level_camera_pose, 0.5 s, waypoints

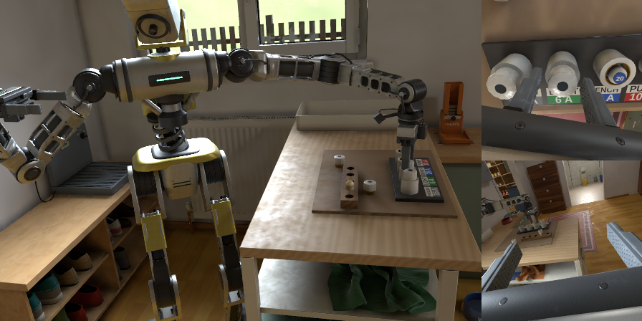R -460 211 1018, 99 7 -11, -11 1 -99, 110. L 442 517 1223, 0 100 0, 49 0 87, 50. Base. Camera 599, -3 36 93, 100 9 0
R385553505599507489489501401110 L611629556500600500549500587050 B500500500

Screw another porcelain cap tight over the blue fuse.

L607621555500600500473500596050
